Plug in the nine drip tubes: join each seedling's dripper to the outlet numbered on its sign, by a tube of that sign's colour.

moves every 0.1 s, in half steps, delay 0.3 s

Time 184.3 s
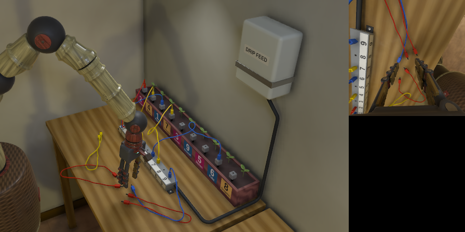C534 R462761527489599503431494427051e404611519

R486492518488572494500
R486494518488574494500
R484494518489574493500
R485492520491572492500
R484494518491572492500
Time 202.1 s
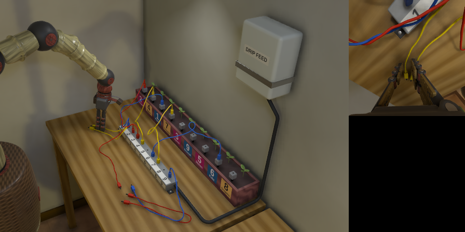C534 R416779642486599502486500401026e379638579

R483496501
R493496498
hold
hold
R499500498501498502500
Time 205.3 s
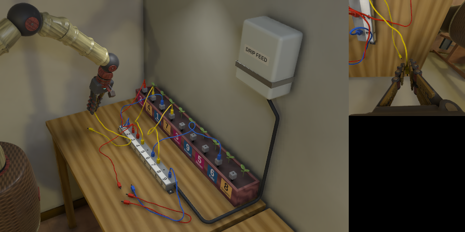C534 R412742622464592515426481435011e376614555

R522468434490568536500
R524474433491566537500
R528476432491564537500
R531482432492564539500
R531486432492564539500
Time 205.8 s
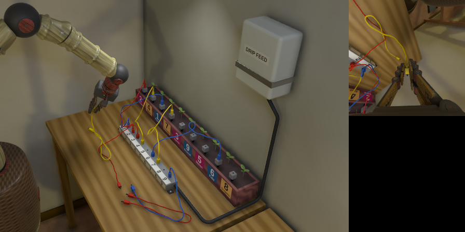C534 R417732605452580536413451493012e380610541

R534492433494564541500
R535494434497562541500
R538500435498562542500
R539502436499562544500
R541506439502560544500
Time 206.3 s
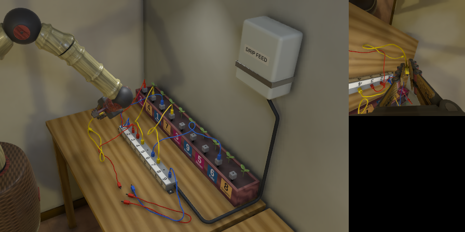C534 R425728587455565561448425542012e385609527

R543510441503560546500
R544512443506560546500
R545514444507560545500
R546516449510558545500
R546518451511558547500
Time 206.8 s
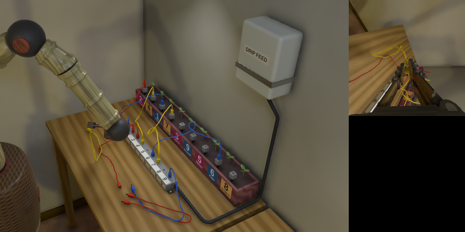C534 R437730571473549583512416553012e392614513

R548520454514558547500
R549522456519558546500
R550524460522558544500
R553524464523558543500
R556528468526558543500
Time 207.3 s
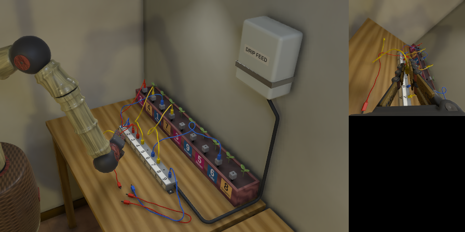C534 R450735556504533594569431521012e398621500

R560532473529558541500
R567542478531556539500
R572554484533554535500
R576570499529546528500
R577578513523538523500
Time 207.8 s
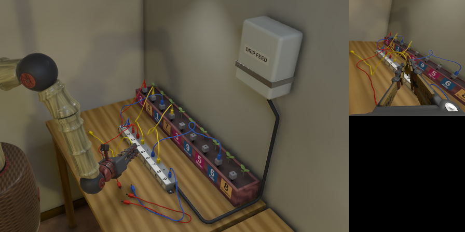C534 R466743546543520588587467465012e404631493

R570562534516524513500
R560538547507514505500
R543518545
R527508537
R514502524
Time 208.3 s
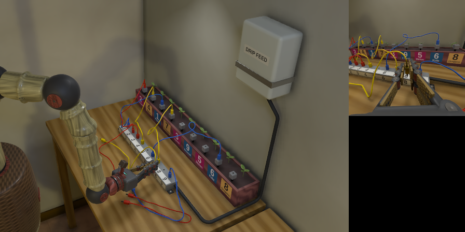C534 R487761546569513571572501431012e417650499

R507502512
hold
R498498504
hold
hold
